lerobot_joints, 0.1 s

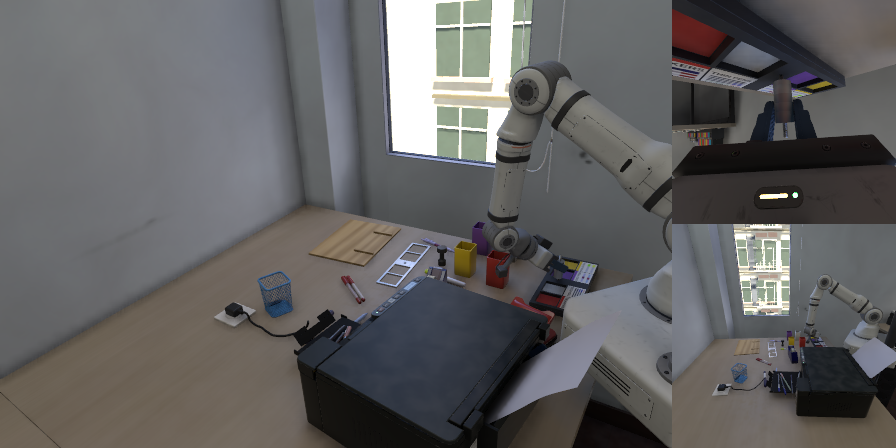R joints -22 53 121 -63 56 -7, 446 -22 69, -1 -81 -59, 100 -1 0, 22. Torso joints 536. Base. Camera -523 786 785, 88 -20 -43, -26 -96 -9
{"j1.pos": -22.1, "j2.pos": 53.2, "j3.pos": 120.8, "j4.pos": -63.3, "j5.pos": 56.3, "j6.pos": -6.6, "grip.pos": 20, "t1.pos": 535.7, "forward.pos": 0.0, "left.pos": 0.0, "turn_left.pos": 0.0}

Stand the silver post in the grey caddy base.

{"j1.pos": -22.1, "j2.pos": 53.9, "j3.pos": 120.5, "j4.pos": -63.5, "j5.pos": 56.2, "j6.pos": -6.2, "grip.pos": 16, "t1.pos": 535.7, "forward.pos": 0.0, "left.pos": 0.0, "turn_left.pos": 0.0}
